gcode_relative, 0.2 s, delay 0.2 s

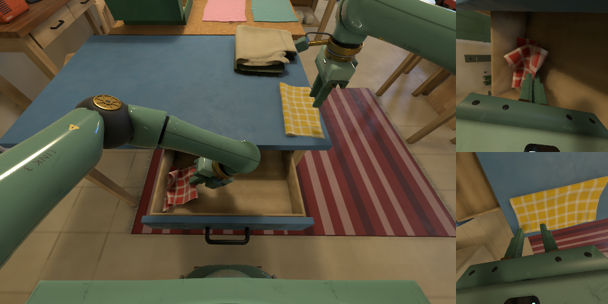R 592 -249 892, 0 0 -100, 100 -6 0, 34. L 420 106 709, 0 71 -71, 0 -71 -71, 3. Base. Head 0 57. Camera 194 -1 1230, 54 0 -84, 0 -100 0

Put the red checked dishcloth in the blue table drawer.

T2 G91 G1 X0.6 Y-12.3 Z-4.0 A0.3 B-0.3 C0.2 S1.0
